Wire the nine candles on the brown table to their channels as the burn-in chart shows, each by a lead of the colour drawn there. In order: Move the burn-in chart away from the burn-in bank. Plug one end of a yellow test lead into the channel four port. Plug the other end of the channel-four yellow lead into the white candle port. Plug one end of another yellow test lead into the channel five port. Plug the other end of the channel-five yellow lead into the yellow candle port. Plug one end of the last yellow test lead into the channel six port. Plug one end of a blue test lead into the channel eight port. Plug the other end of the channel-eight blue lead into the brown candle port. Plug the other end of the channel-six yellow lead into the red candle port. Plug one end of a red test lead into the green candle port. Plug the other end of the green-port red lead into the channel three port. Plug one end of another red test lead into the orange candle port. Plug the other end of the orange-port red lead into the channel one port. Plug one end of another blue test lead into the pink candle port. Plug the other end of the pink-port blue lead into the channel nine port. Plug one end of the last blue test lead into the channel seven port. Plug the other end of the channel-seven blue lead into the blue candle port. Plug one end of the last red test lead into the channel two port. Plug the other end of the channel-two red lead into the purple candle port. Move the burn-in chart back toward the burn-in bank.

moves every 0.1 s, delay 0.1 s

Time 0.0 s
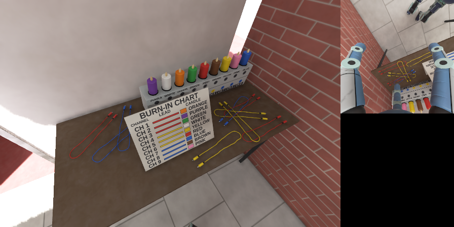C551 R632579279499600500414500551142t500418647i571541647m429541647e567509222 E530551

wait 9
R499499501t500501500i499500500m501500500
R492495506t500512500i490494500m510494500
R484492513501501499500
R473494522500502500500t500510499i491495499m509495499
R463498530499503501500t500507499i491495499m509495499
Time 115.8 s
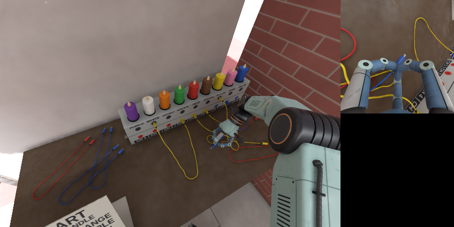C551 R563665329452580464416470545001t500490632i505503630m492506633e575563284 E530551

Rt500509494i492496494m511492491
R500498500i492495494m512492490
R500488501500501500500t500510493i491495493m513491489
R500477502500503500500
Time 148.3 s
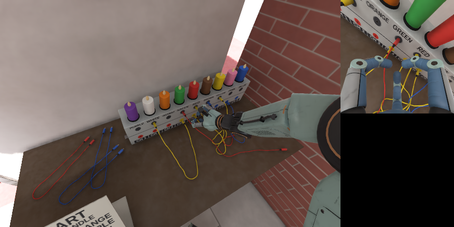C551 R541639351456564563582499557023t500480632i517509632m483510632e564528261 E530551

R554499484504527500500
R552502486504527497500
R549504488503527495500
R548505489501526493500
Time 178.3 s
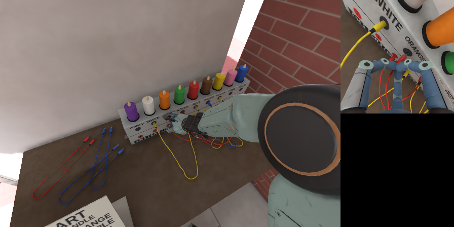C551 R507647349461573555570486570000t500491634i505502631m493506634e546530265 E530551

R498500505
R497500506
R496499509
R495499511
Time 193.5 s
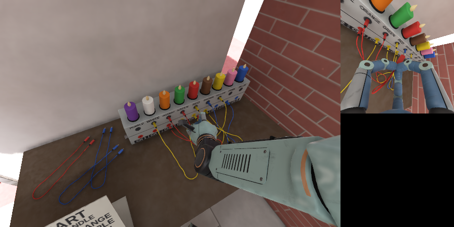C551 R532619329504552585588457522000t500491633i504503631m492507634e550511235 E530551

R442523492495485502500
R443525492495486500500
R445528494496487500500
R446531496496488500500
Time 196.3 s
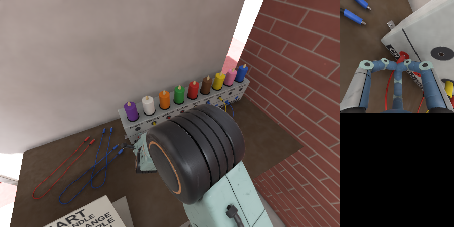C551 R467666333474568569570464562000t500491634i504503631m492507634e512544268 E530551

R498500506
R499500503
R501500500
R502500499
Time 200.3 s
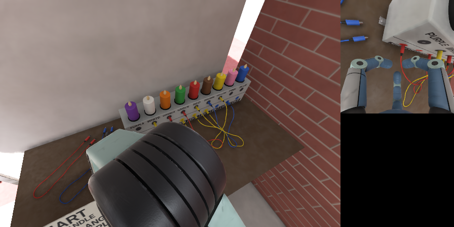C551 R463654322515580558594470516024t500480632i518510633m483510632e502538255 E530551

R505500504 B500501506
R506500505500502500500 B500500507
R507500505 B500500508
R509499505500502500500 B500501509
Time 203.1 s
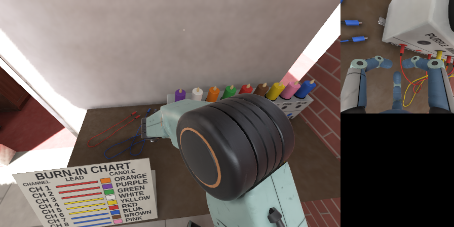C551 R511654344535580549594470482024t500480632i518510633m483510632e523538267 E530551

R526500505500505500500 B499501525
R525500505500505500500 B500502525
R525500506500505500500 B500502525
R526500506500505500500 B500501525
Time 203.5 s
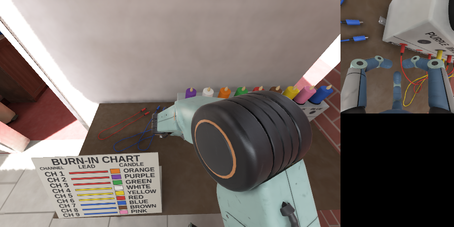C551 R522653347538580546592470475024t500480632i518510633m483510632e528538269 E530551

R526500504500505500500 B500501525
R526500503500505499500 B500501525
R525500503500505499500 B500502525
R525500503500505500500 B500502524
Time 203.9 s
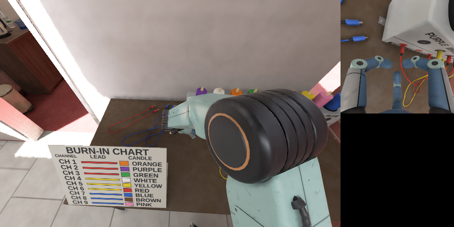C551 R533654349542580543590470468024t500480632i518510633m483510632e532538270 E530551

R525500502500505500500 B500502524
R525500501500505500500 B500501524
R525500501500505500500 B500501524
R524500501500505500500 B500501524
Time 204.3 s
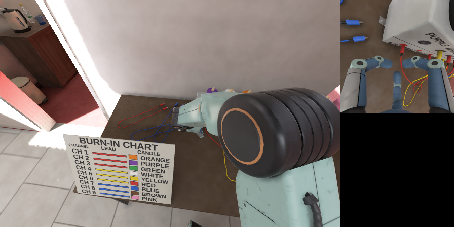C551 R544654349545580540587470462024t500480632i518510633m483510632e537538271 E530551

R524500501500504500500 B500501523
R523500500500504500500 B500501522
R522500499500504500500 B500502522
R522500499500505499500 B500502522
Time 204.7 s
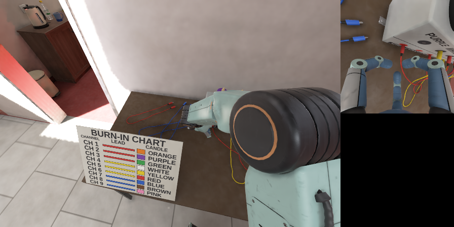C551 R555654349547580537585470456024t500480632i518510633m483510632e542538272 E530551

R521500499500504499500 B500501521
R521500499500504500500 B499501520
R520499498500504500500 B499501519
R519500498500504500500 B500501518
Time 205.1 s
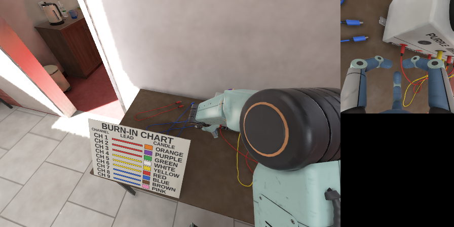C551 R564654349550580533582470451024t500480632i518510633m483510632e546538272 E530551

R518500498500503500500 B500501518
R518500498500503500500 B500501517
R517500497500504500500 B500501516
R515500498 B500501515
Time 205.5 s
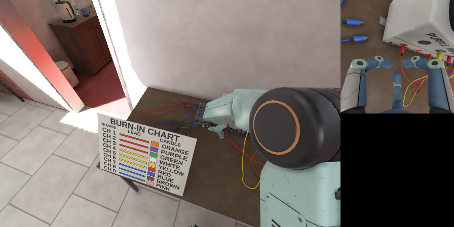C551 R572654348551580531579470447024t500480632i518510633m483510632e549538272 E530551

R515500498500503500500 B500501515
R514500497500503500500 B500501514
R513500498500503500500 B500500513
R512500498500502499500 B500500512
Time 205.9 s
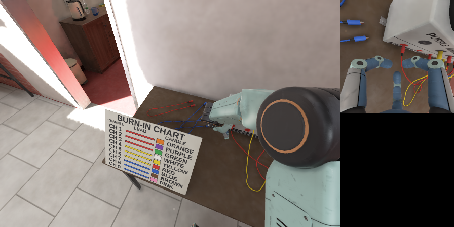C551 R578654346552580528577470443024t500480632i518510633m483510632e552538272 E530551

R511500498500502499500 B500501511
R510500498500502500500 B500501509
R508500498500502500500 B500501508
R508500498 B500500508
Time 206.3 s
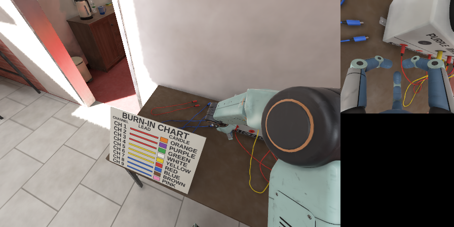C551 R583654346554580527575470441024t500480632i518510633m483510632e554538272 E530551

R507500498500501500500 B500500507
R505500499500501500500 B500500506
R504500499500501500500 B500500504
R503500499500501500500 B500500503
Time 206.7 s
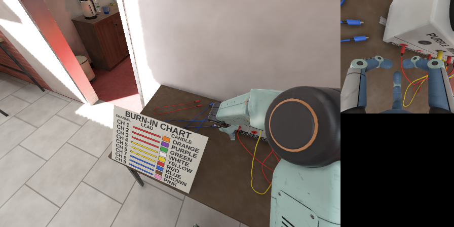C551 R586654345554580526574470440024t500480632i518510633m483510632e555538272 E530551

R503500499 B500500502
hold
hold
hold
E493500
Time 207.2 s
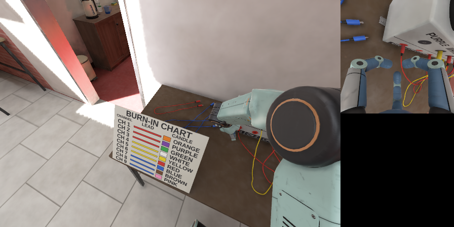C551 R587654345554580526573470439024t500480632i518510633m483510632e556538272 E530551

E471501
E439503
E406505
E379506
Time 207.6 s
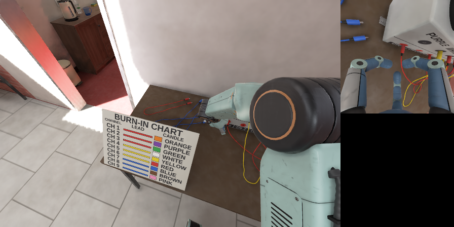C551 R574654352551580531579470447024t500480632i518510633m483510632e551538277 E525551

E363507
E361507
E374506
E400505
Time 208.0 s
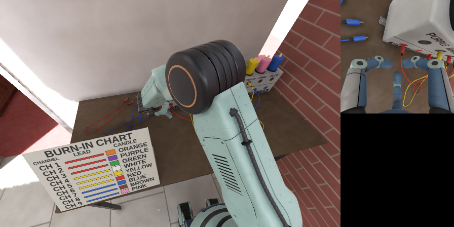C553 R499653371528580553595470496024t500480632i518510633m483510632e518537294 E493553

E435503
hold
hold
hold
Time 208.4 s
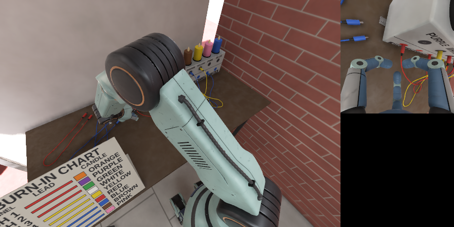C554 R449653360507580560591470529024t500480632i518510633m483510632e494537295 E473554

hold
hold
hold
R500490500
R498479499500501500500
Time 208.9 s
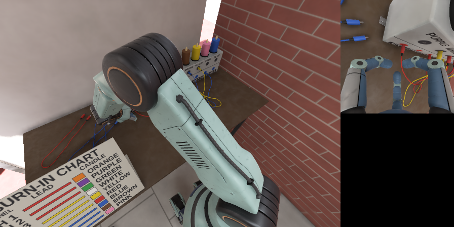C554 R448653360507580560590470530024t500480632i518510633m483510632e494537295 E472554

R490470494500503500500
R480470489500506500500
R467488483500510500500
R458509479500513500500
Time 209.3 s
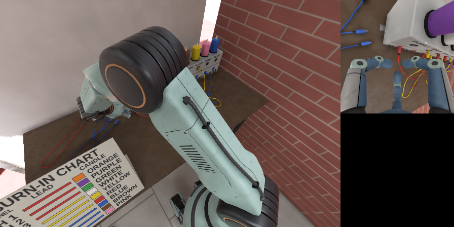C554 R442640357510580559592470524024t500480632i518510633m483510632e495533291 E472554

R456524478500514500500
R461531480500513500500
R468533484500511500500
R474531489500508500500
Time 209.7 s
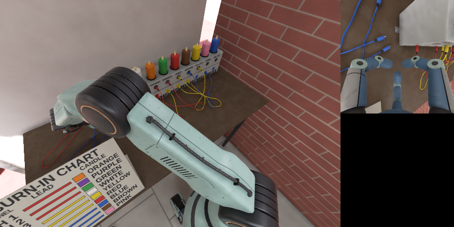C554 R425651348523580556595470505024t500480632i518510633m483510632e480548289 E472554

R484526496500505501500
R493520501
R498510502
R500503501500500500500
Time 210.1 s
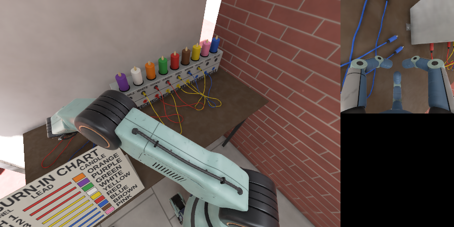C554 R419661346526580554595470499024t500480632i518510633m483510632e471563289 E472554

hold
hold
R502507506500501500500
R504516512
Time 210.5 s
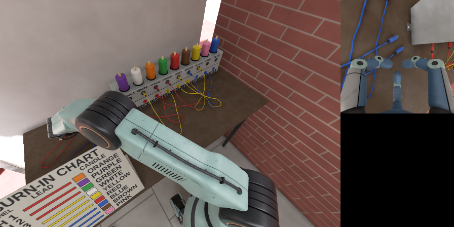C554 R419662346526580554595470499024t500480632i518510633m483510632e471563289 E472554

R506522516500502500500
R507523517
R507522515500502500500
R505517512
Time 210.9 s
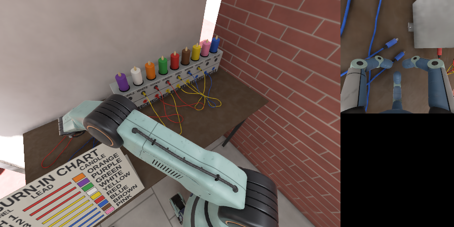C554 R422671353528580553595470496024t500480632i518510633m483510632e470570293 E472554

R504512509
R503509506
R501505503
hold
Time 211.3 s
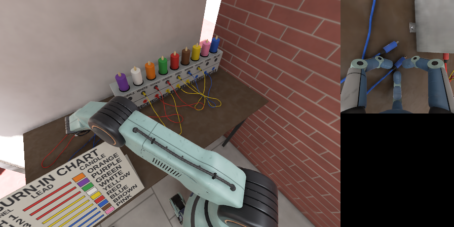C554 R423675356528580553595470495024t500481632i518510633m483510632e470575295 E472554

hold
R502504501501501499500t500503501i497498500m502498501
Rt500504501i496498500m503497501
Rt500504501i496497500m503497501
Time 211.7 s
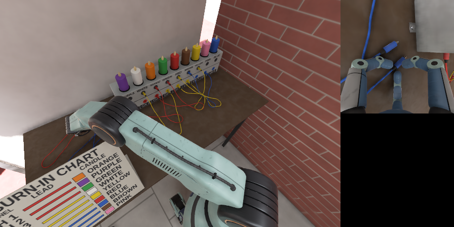C554 R423675357528580553595471494021t500482632i516509633m484510632e470574296 E472554

R501504501500500499500t500504500i496497500m504497500
Rt500504500i496498500m504497500
R501503501t500504500i495498500m504496500
Rt500504501i495498500m504496500
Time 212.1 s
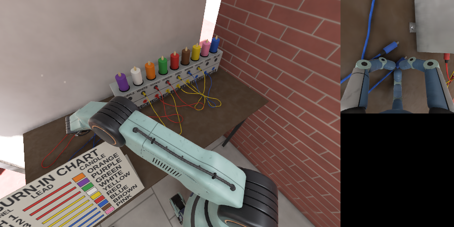C554 R423676357528580553595471494010t500488632i512507633m489508633e470575296 E472554

Rt500501499i497498498m502498498
Rt500503497i495497495m505496495
R501501501i495497496
R501497500i497498498
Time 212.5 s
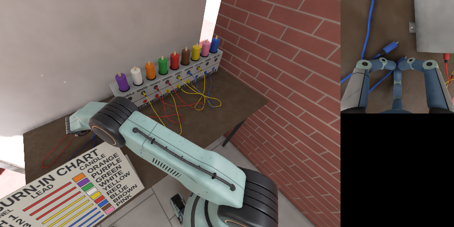C554 R423676357528580553595470494006t500488632i509505631m490507632e470575295 E472554

R500492500i499499500
R500488500t500503498
R500485500t500504498i498498500m505496497
R500483499t500505497i497498499m505495496
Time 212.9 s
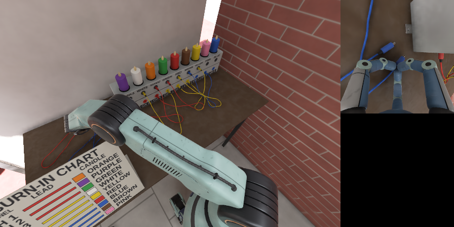C554 R423672357528580553595470494005t500489632i508505630m491506632e471573295 E472554

R499482499t500506496i496498498m506495495
R500484500t500507496i496498498m507494495
R500490500t500507495i495497497m508493494
R500496500i493496495m509493493
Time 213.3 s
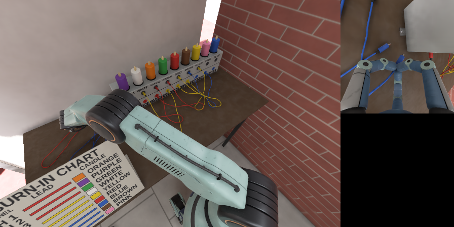C554 R423665357528580553595470494002t500490632i506503630m492507632e472568295 E472554

Rt500507495i493496495
Rt500508495i493496495m510492492
R500500500i492496495m511492491
R500491500500500501500t500509494i492496494m512491490
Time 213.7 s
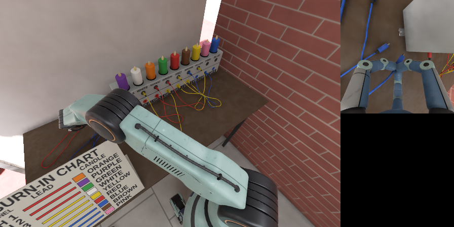C554 R423664357529580553595470494001t500490632i505503629m492506632e472567294 E472554

R500479500501500502500t500510493i491495493m513491489
R500464499503499504500i490495492
R501454497505497505500t500511493i489494492m514490488
R501446496507494509500t500511492i489494491m515490487
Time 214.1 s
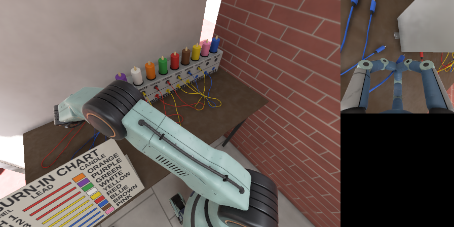C554 R423653356524579556597474495001t500490632i505503630m492506633e475560293 E472554

R500443495509492513500t500512491i488493490m516489486
R500442494511490516500
R500445493510488519500
R501449492507487521500
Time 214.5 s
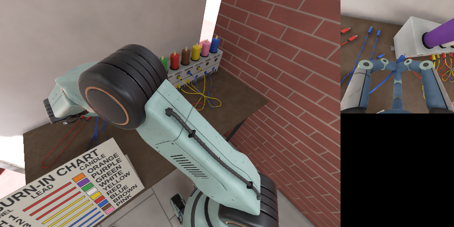C554 R422631355504574567600491504001t500490632i505503630m492506633e488537287 E472554

R501453492504486522500t500513490i487493489m517488484
R500455492501485523500
R500456492498485522500t500515489i485492487m519487482
R500456492494485520500t500516488i484491485m520487480
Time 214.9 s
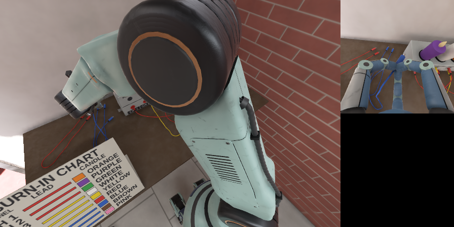C554 R421607351462563568592527527001t500490632i505503630m492506633e508519281 E472554

R499454491490484519500i483490484m520486479
R498460493487483516500t500517487m521485478
R499466495485481513500t500517486i482489483m522485477
R497461495485480509500
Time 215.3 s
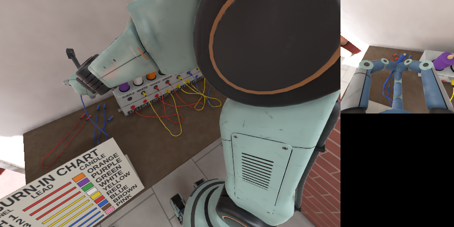C554 R420589346432558545573555540000t500491633i505503630m493507634e525511277 E472554

R496451492487480505500
R496446490489481498500
R495446490492484492500
R494448491496489487500
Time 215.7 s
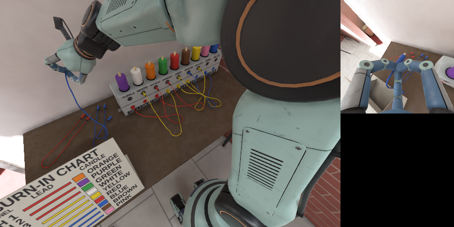C554 R418569341422562513559565548000t500491633i505503630m493506634e530509277 E472554

R494450492499494484500
R494450491502499484500
R494449491505504485500
R494446490507509488500
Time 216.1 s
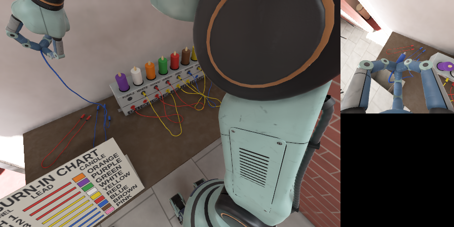C554 R417548336438578509570550551000t500491633i505503630m493507634e525511279 E472554

R495445491508512492500
R496443492508513498500
R497441493507512504500i481489482
R498446494506508508500
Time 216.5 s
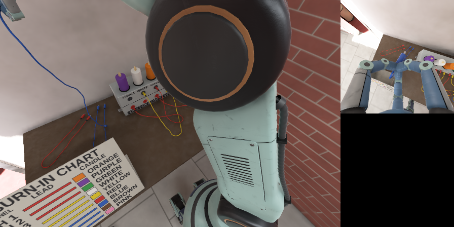C554 R416527334449582526582537544000t500491632i505503631m494507634e515515279 E472554

R499451496506505510500t500517486
R499463498505502509500
R499473499504500507500t500517487i482490483m520485478
R499485500502500504500t500515488i483491485m519486480
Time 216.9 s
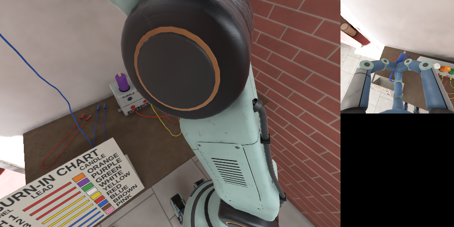C554 R416504332441572537580545540000t500491633i505503631m494507634e510518279 E472554

Rt500513491i486492489m516487484
hold
Ri486492488
hold
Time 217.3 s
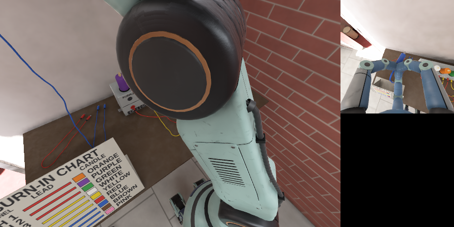C554 R416502332440570538579546541000t500491633i505503631m494507634e508518279 E472554

hold
hold
hold
hold
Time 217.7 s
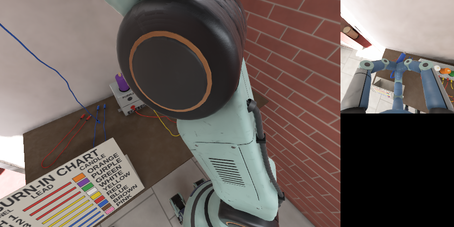C554 R416502332440570538579546541000t500491633i505503631m494507634e508518279 E472554

hold
hold
hold
hold
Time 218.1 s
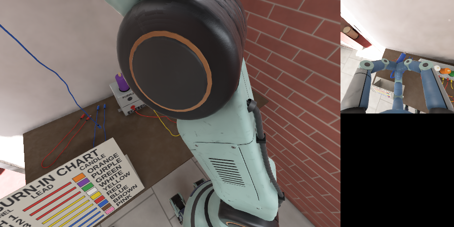C554 R416502332440570538579546541000t500491633i505503631m494507634e508518279 E472554

hold
hold
hold
hold
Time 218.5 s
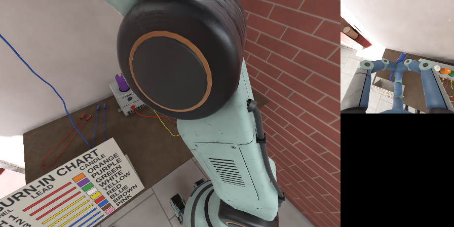C554 R416502332440570538579546541000t500491633i505503631m494507634e508518279 E472554

hold
hold
R522494500499496499500
R545489499499492498500
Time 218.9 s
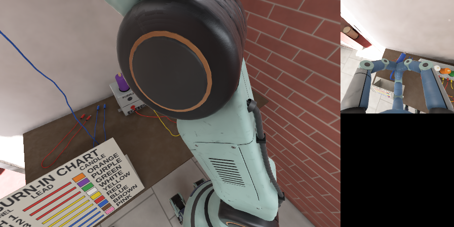C554 R416502332440570537579546541000t500491633i505503631m494507634e509518279 E472554

R559488499499491498500t500514489i485491487m517486482
R558491498498492498500t500516487i483490484m519485479
R554494498498494498500t500517486i481489482m521484477
R554497498499495498500t500518485i481489480m522484475
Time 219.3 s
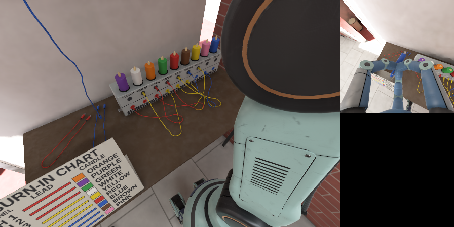C554 R440497332437572528574545550000t500491633i505503631m494507634e529509274 E472554

R556498498499496499500
R557499498
R556501498500501500500
R555503497500503500500
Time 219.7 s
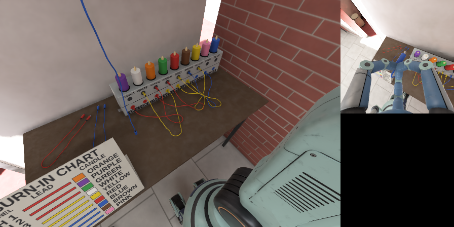C554 R464497331436572525572546553000t500492633i505503631m494507634e546505263 E472554

R554505497501505500500
R555507498502507500500
R555510497502510501500
R551514498501512500500
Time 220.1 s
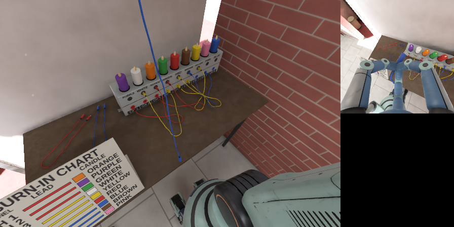C554 R485499330436571530574546549000t500492633i505503631m494507634e552504245 E472554

R534524505496510498500
R518535515491507497500
R514545524489508495500
R517549528490511492500
